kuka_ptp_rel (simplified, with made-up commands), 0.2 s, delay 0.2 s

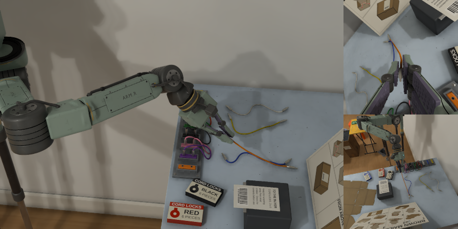R joints 76 106 -88 111 72 -57 -79, 822 -178 127, 67 -11 -73, -63 -61 -48, 7. Torso joints 605. Base. Camera 573 -1135 1015, 8 76 -64, 100 -10 0

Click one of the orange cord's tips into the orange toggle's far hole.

PTP_REL {A1 7.34, A2 -7.89, A3 -2.83, A4 8.44, A5 -24.87, A6 2.93, A7 -2.63}
GRIP(0.0)
SET_torso({t1 2.2})
